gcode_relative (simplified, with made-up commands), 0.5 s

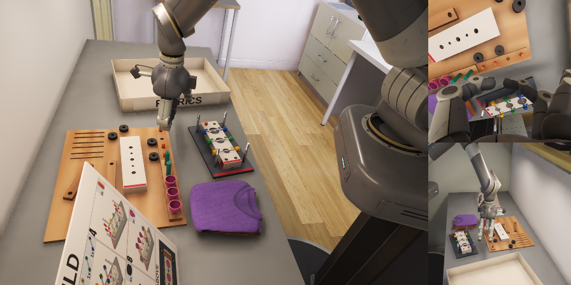R 583 -71 101, 0 0 -100, 10 -100 0, 13, tips 0 -20 158, 30 125 157, 0 17 160, -30 124 157. Camera 367 574 588, 10 -77 -62, -96 -23 14

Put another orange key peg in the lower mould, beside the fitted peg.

G91 G1 X8.5 Y11.7 Z-41.0 A0.2 B-0.1 C-7.0 S13.6
